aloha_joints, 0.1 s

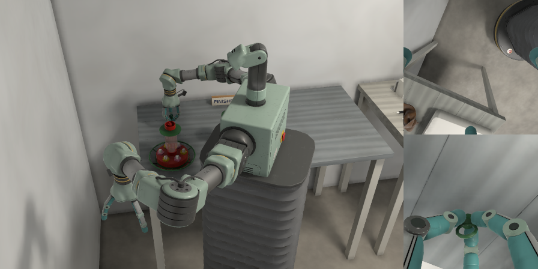R joints 66 48 -78 63 -129 92 44, 561 -426 56, 0 0 -100, -54 84 0, 9, tips 0 -15 146, 8 4 146, -11 7 146. L joints 5 110 -1 128 -101 98 -84, 304 422 317, 0 0 -100, 0 -100 0, 142, tips 0 82 147, 71 -41 147, -71 -41 147. Torso joints 484. Base. Camera -268 1215 1352, 30 -74 -61, -93 -36 -2
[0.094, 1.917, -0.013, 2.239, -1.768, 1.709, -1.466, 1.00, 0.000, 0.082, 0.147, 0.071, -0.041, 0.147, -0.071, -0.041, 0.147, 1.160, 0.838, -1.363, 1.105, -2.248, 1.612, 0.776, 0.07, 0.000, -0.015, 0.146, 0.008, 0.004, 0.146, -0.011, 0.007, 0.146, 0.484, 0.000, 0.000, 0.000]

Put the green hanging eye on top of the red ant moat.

[0.094, 1.917, -0.013, 2.239, -1.768, 1.709, -1.467, 1.00, 0.000, 0.082, 0.147, 0.071, -0.041, 0.147, -0.071, -0.041, 0.147, 1.249, 0.900, -1.408, 1.375, -2.275, 1.725, 0.764, 0.00, 0.000, -0.009, 0.143, 0.000, -0.001, 0.141, -0.004, 0.002, 0.142, 0.484, 0.000, 0.000, 0.000]
